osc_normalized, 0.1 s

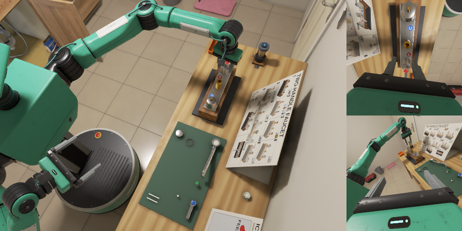R 389 -54 1180, 27 90 -35, 91 -36 -23, 110. L 669 545 1011, 1 0 -100, -99 16 -1, 44. Base. Camera 798 -145 1937, -24 38 -90, 91 40 -7

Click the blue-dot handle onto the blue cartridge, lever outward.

[0.000, 0.000, 0.000, 0.000, 0.000, 0.000, -1.00, 0.017, -0.148, -0.027, 0.007, -0.001, 0.018, 0.20, 0.000, 0.000, 0.000]
